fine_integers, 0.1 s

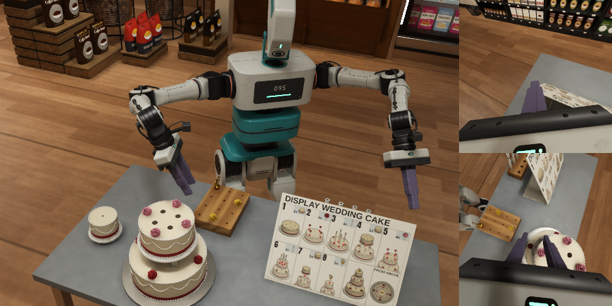R 499 -427 1112, 16 39 -91, 92 -39 0, 42. L 761 204 1132, 70 -6 -71, -6 -100 3, 0. Base. Camera 1504 -615 1979, -77 24 -59, 27 96 4
49881,-42720,111175,-23776,-15813,-5260,4217,76111,20414,113166,28594,-676,11707,0,0,0,0

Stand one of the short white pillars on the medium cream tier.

48171,-37774,111193,-23921,-15549,-5412,3017,76123,20384,113171,28597,-679,11707,0,3,0,2
